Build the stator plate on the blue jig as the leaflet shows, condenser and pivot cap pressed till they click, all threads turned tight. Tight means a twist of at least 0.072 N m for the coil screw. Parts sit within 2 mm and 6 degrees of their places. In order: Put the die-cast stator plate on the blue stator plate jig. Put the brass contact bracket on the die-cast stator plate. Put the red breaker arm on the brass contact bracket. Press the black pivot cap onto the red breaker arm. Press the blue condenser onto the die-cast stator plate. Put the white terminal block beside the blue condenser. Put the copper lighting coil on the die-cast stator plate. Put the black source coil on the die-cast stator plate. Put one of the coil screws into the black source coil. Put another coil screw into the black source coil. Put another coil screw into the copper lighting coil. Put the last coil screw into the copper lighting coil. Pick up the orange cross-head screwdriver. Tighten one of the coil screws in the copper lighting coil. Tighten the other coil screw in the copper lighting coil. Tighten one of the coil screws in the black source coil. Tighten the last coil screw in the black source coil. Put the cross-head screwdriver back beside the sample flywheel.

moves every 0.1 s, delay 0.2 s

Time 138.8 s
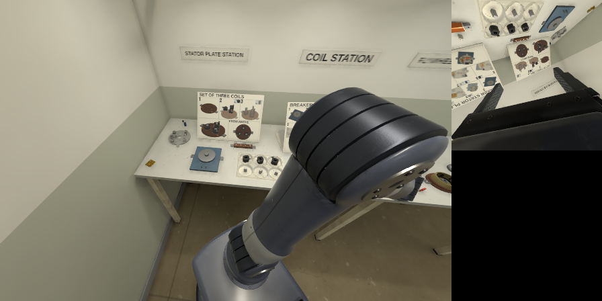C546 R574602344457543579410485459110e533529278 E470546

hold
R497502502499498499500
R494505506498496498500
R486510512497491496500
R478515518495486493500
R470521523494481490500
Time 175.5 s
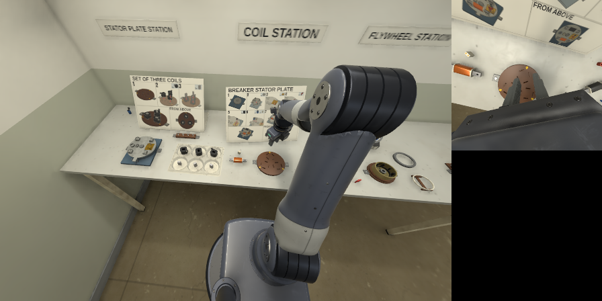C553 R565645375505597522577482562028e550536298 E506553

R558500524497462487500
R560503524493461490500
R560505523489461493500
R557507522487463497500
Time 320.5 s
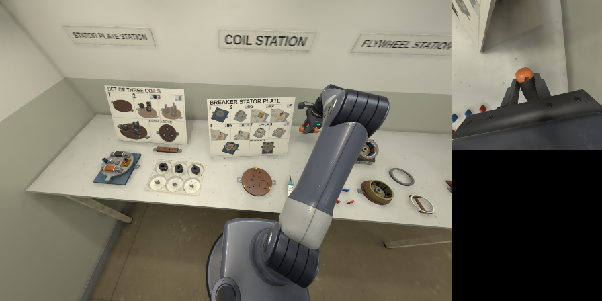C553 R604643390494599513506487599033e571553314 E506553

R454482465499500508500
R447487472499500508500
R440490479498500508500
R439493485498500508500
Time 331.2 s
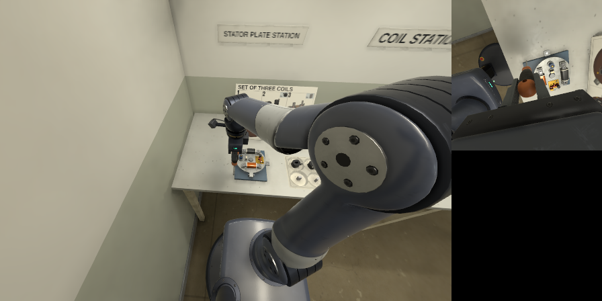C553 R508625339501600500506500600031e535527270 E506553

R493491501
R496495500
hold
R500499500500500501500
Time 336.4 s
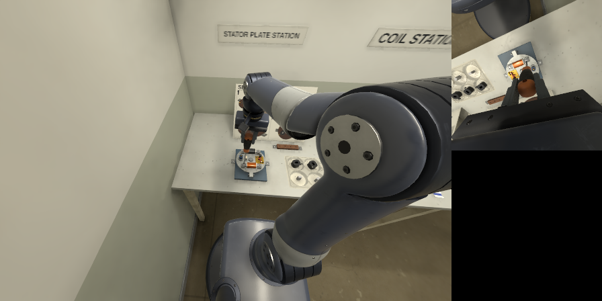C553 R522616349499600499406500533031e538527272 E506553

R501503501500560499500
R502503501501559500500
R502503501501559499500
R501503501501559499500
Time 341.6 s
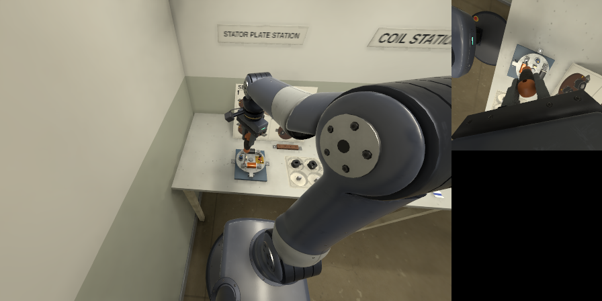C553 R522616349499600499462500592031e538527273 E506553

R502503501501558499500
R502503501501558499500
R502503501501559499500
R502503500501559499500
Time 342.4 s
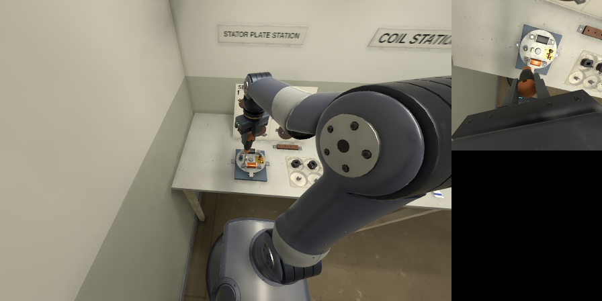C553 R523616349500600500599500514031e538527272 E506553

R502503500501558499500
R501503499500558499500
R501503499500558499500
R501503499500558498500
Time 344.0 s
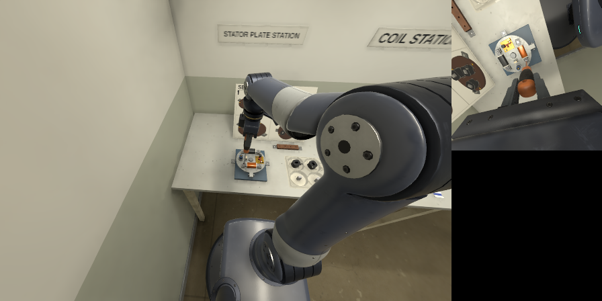C553 R523616348500600499481499402031e538527272 E506553

R501497500501454500500
R502499500500444500500
R501500500500443500500
R501500500500441501500
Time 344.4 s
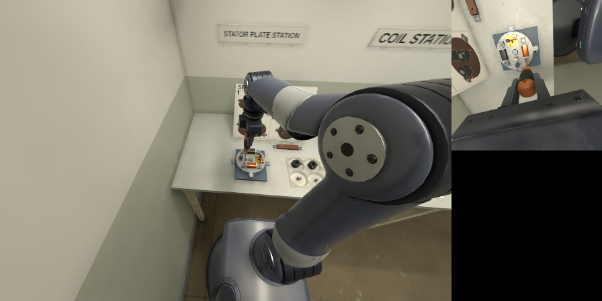C553 R523615349501600500526500403031e538527271 E506553

R501499500500440501500
R501499501500443500500
R500500501500442500500
R500500500500441500500
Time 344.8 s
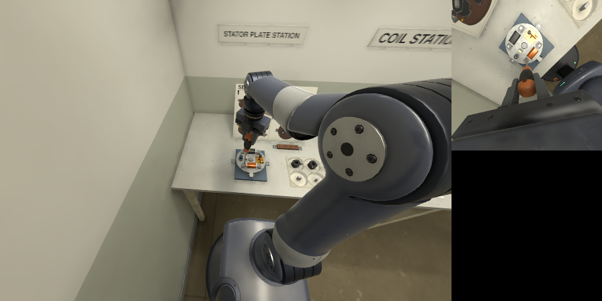C553 R523615349500600500591500458031e538527271 E506553

R500499500500442500500
R500499500500443500500
R500500500500441501500
R500500499500441501500
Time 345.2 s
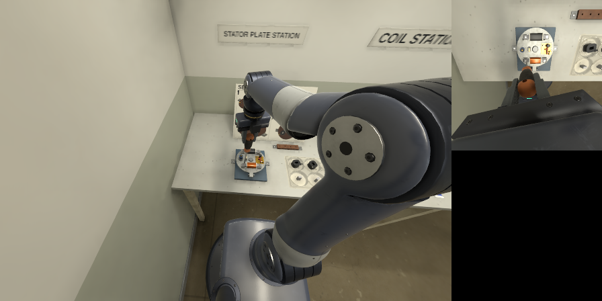C553 R523615349500600501591499542031e538527272 E506553

R500499499500441500500
R499499499500441500500
R500499499500442500500
R500499499500442501500
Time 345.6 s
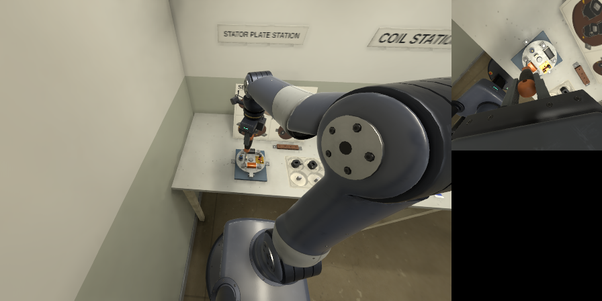C553 R523615349500600500525500597031e538527272 E506553

R500499499500442501500
R501500499500442501500
R501500499501441500500
R501500499501442500500
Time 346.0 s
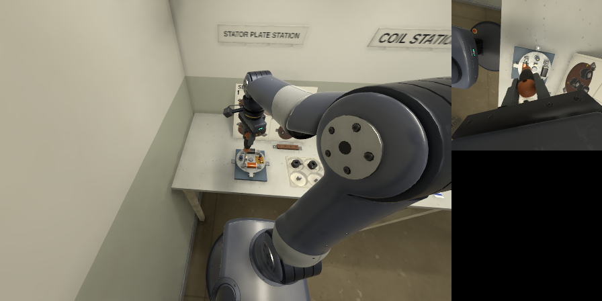C553 R522615349500600500442500581031e538527272 E506553

R501500498500445501500
R501502499500465501500
R501505499500491500500
R500504500500522500500
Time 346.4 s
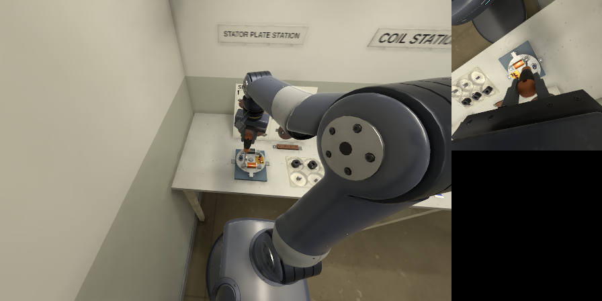C553 R522616348499600500401500514031e538527272 E506553

R500502500500546499500
R500502500500557499500
R501502501500560500500
R501502501500559500500
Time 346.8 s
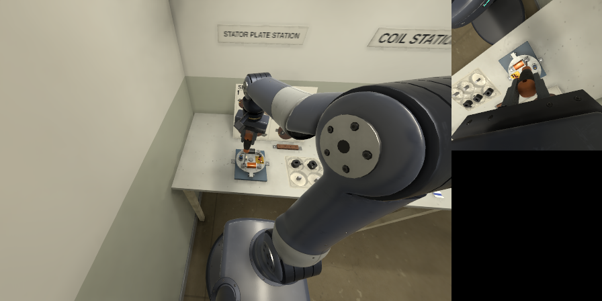C553 R522616349500600500415500552031e538527272 E506553

R501502501500560500500
R501502500501560499500
R501502500501559499500
R501502501501560500500
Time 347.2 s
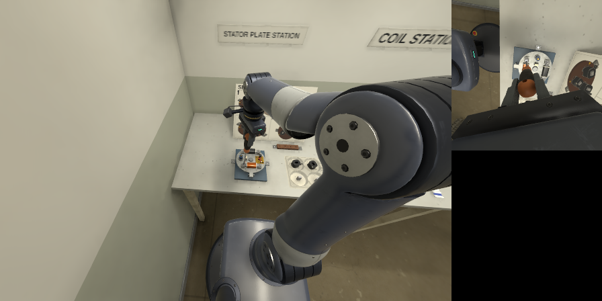C553 R522616349500600499485500599031e538527272 E506553

R502502501501560500500
R502502501501560499500
R502502500501559499500
R502502500501560499500
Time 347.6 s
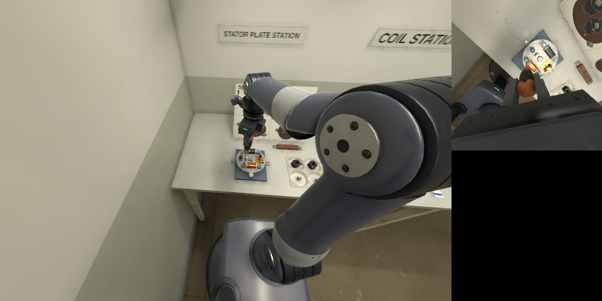C553 R523616349500600500567500575031e538527273 E506553

R502502500501559499500
R502502500501559499500
R502502500501560499500
R502502500501560499500
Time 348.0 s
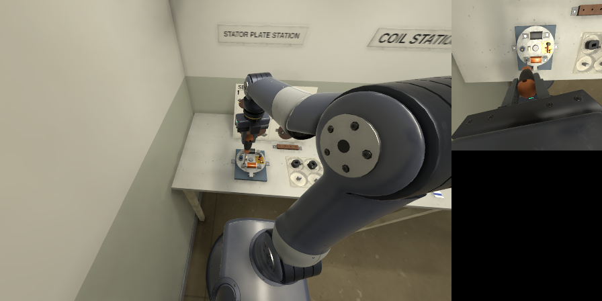C553 R523616349500600500599500486031e538527272 E506553

R501502500500559499500
R501502499500559498500
R501502499500560498500
R501502499501560499500
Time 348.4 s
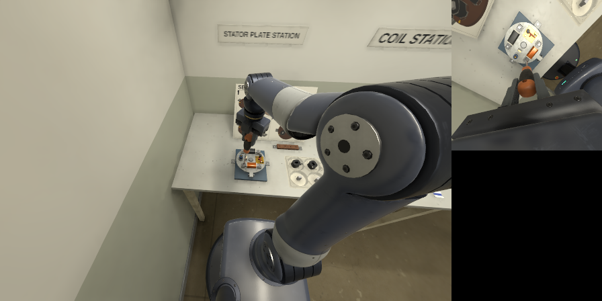C553 R523616349500600499562500421031e538527272 E506553

R501502499500556499500
R501499500500535499500
R501496500500509499500
R501495500501479499500
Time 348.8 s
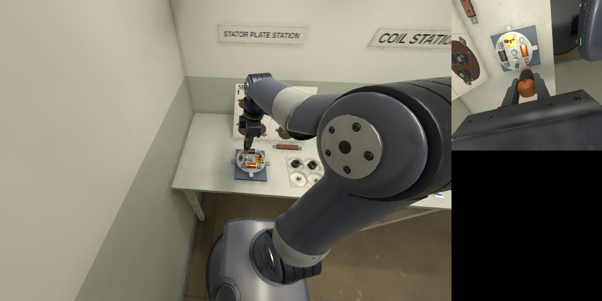C553 R523616348499600499485499401031e538527272 E506553

R501497500501455500500
R501499500500443501500
R501500500500441501500
R501500500500443500500
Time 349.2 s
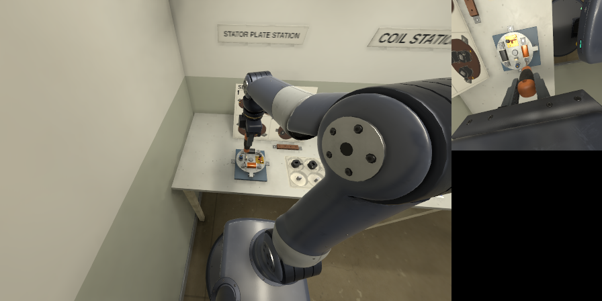C553 R523615349500600500526500403031e538527271 E506553

R501499500500441500500
R501499500500442500500
R501499500500442501500
R500500500500441501500
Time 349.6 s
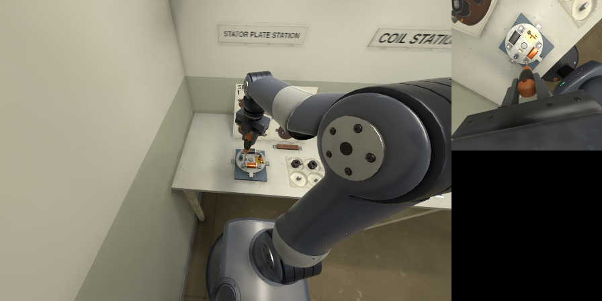C553 R523615349501600500595500468031e538527271 E506553

R500500500500442500500
R500499500500442500500
R500499500500441500500
R500500500500442501500
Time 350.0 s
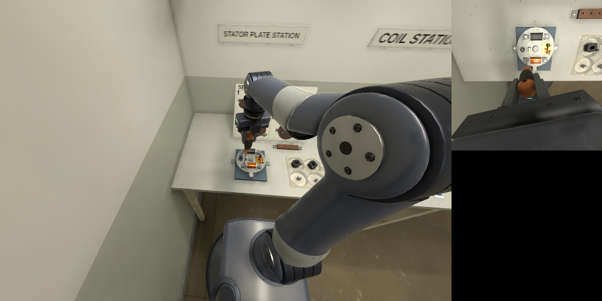C553 R523615349500600500585500552031e538527272 E506553

R499500500500441501500
R500499499501441500500
R500499499501442500500
R500499499500442500500
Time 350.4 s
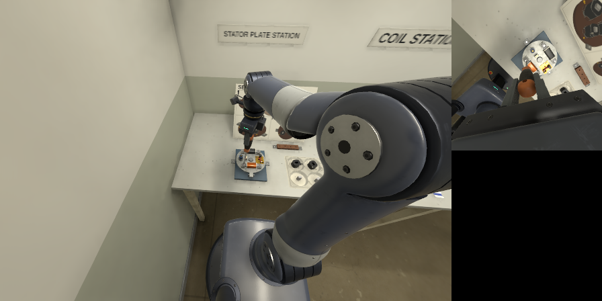C553 R522615349500600500525500597031e538527272 E506553

R500499499500442501500
R500499499500441501500
R501500498500441500500
R501500498500441500500
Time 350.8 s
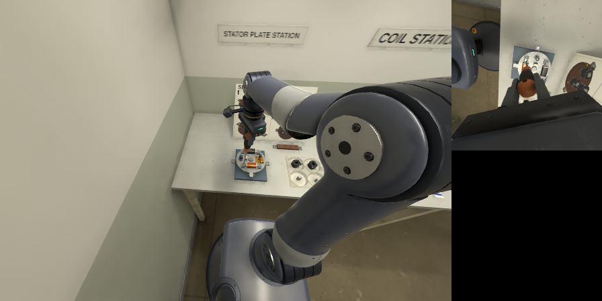C553 R522615349499600500442500582031e538527272 E506553

R501499499500446501500
R501499500500465501500
hold
hold
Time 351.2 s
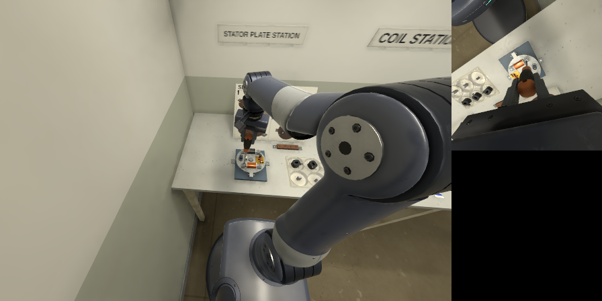C553 R522615349500600499401500511031e538527272 E506553

R501499499500500500500
hold
R501500499
R500503499
R500505500500504500500
R501504500500524500500
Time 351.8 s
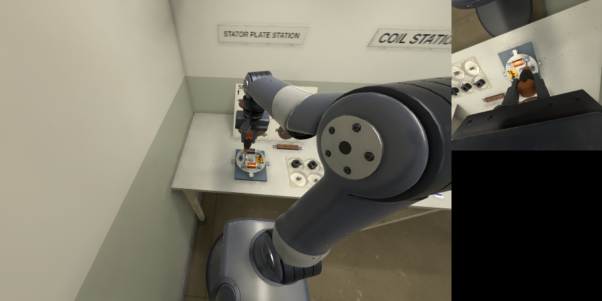C553 R522616348500600499400500510031e538527272 E506553

R501502500500546500500
R500502500500557499500
R500502500500559499500
R501502501500560500500
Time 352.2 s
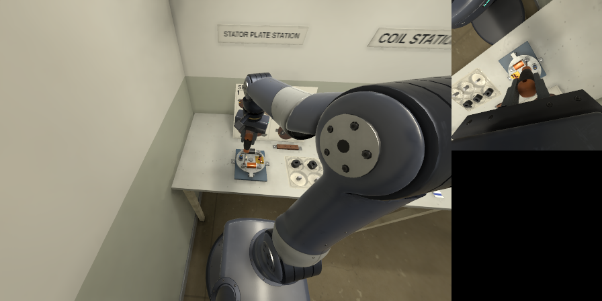C553 R522617349499600499415500552031e538527272 E506553

R501502501501560500500
R501502501501558500500
R501502501501559499500
R501502501501560500500
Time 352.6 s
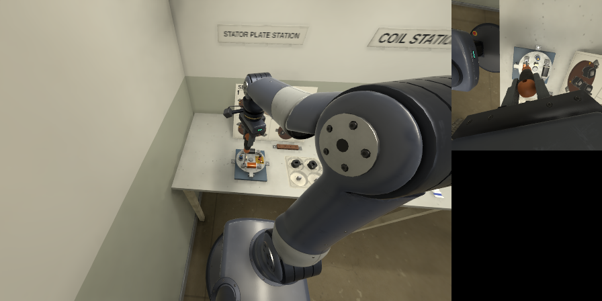C553 R522617349500600500485500599031e538527273 E506553

R502502501501558500500
R502502500501559499500
R502502500501560499500
R502502500501560499500
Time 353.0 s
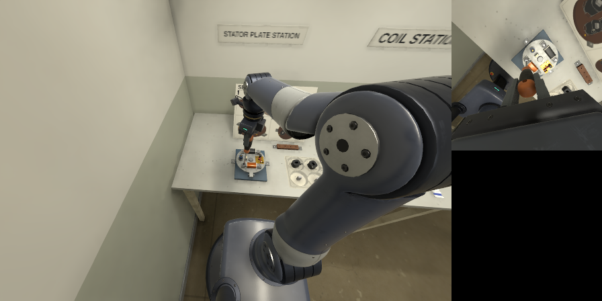C553 R523617349500600499566501575031e538527273 E506553

R502502500501559499500
R502502500501559499500
R502502500501559499500
R501502500500559499500
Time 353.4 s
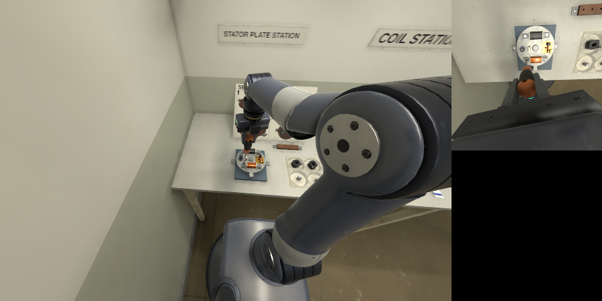C553 R523617349500600500599500485031e538527272 E506553

R501502500500559498500
R501502499501558498500
R501502499501559499500
R501502499500560499500
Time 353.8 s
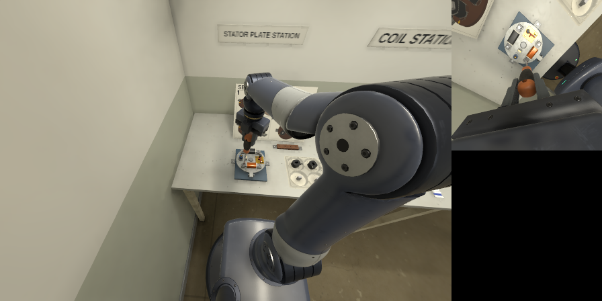C553 R523617349500600499562499421031e538527272 E506553

R501502499500556499500
R501499499500535499500
R501496499500508499500
R501495500500478499500
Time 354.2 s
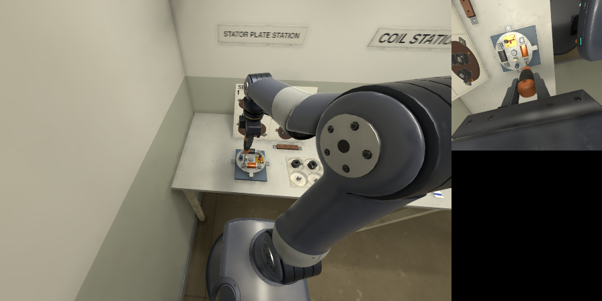C553 R523617348500600499482499402031e538527272 E506553

R501497500501454500500
R501499500500444501500
R502500500500442501500
R501500501500442500500
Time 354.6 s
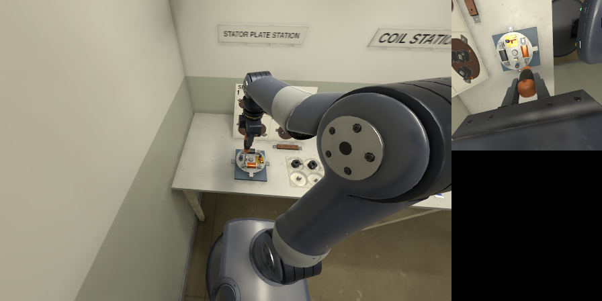C553 R523615348500600500536500407031e538527271 E506553

R501499501500442500500
R500499500500441501500
R500499500500441501500
R500499500500441500500
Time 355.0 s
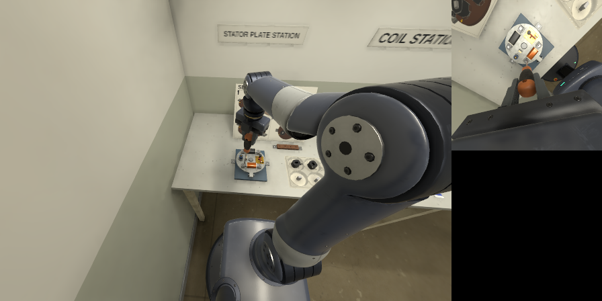C553 R523615349501600500591499457031e538527272 E506553

R500500500500442500500
R500500500500442501500
R500499500500441501500
R500499500500442500500
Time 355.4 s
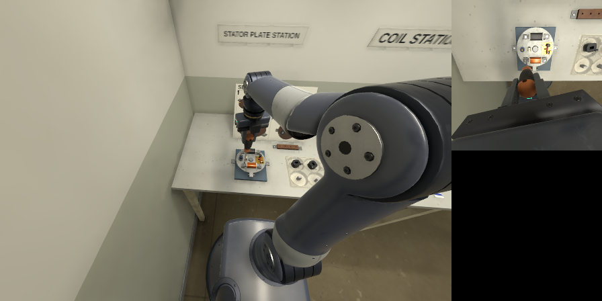C553 R523616349500600500591500542031e538527272 E506553

R500500499500441500500
R500500499500442501500
R500499499501441501500
R500499499501441501500
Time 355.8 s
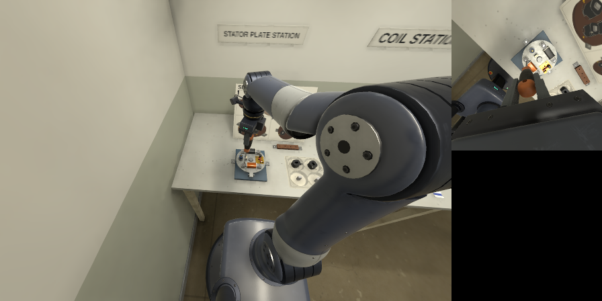C553 R523616349500600500526500597031e538527272 E506553

R500499499500441500500
R501500499500442500500
R501500499500442500500
R501499498500442501500
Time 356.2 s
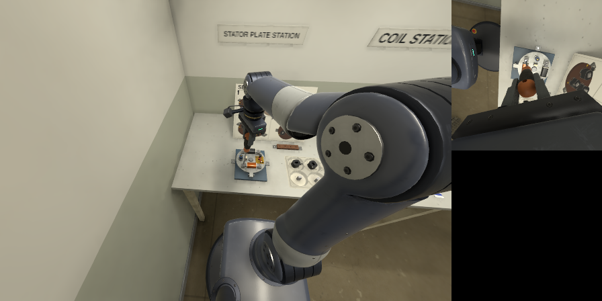C553 R522616349500600500442500581031e538527272 E506553

R501499498500445501500
R501503499501467501500
R501506500501491500500
R500504500500521500500
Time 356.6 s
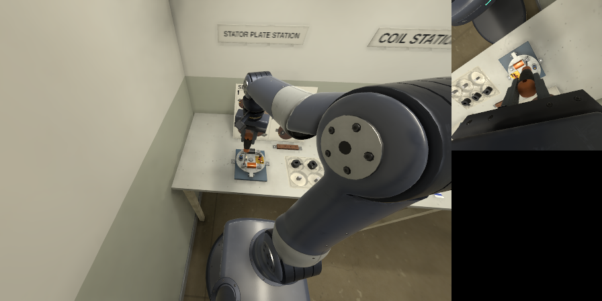C553 R522616348500600500401500514031e538527272 E506553

R500502500500545499500
R500502500500556499500
R501502500500558500500
R501502501500557500500
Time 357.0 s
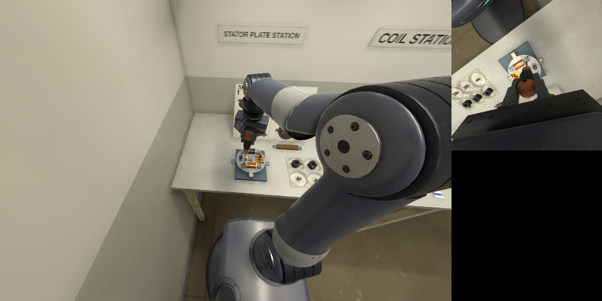C553 R522617349500600500414500552031e538527272 E506553

R501502501500558500500
R501502501500559500500
R501502500501558500500
R501502500501558499500
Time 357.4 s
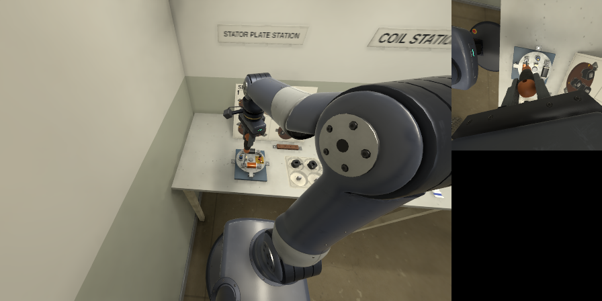C553 R522617349500600500482500598031e538527273 E506553

R501502501501559499500
R502502501500559500500
R502502501501557500500
R502502500501557499500
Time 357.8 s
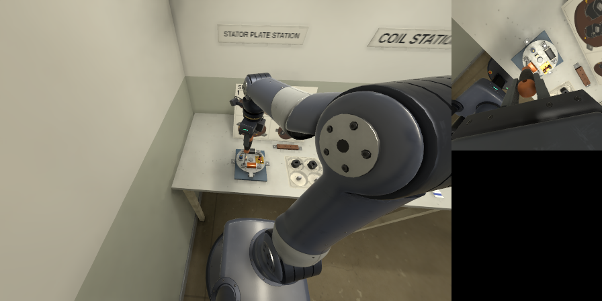C553 R523617349500600500563500578031e538527273 E506553

R502502500501558499500
R502502500501559499500
R502502500501558498500
R501502500501559498500
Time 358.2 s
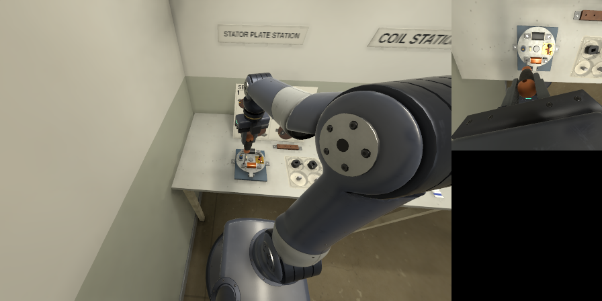C553 R523617349499600499600501505031e538527273 E506553

R502502499501559498500
R502502499501558499500
R502502499500558499500
R501502500500558498500
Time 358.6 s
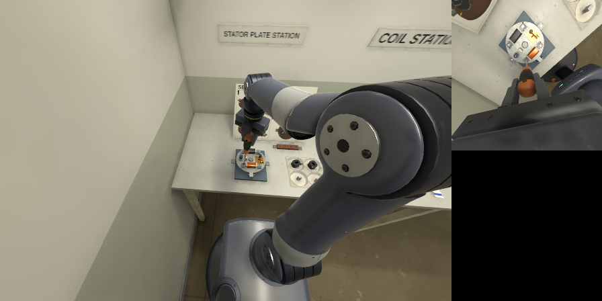C553 R523617349499600500561500420031e538527272 E506553

R501502499500556498500
R501502499500542499500
R501502499500525499500
R501502499500511499500
